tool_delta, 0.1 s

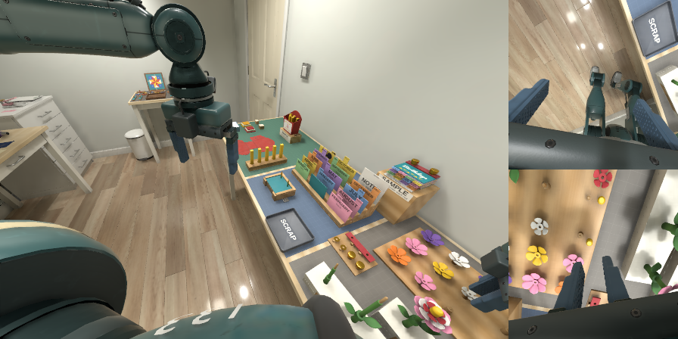R 456 411 109, 0 100 -1, -66 -1 -75, 25. L -99 209 294, 0 100 0, 94 0 -34, 110. Base. Camera 550, 0 62 79, 100 0 0

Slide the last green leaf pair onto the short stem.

R543477521500500501500 L500500500 B500500500
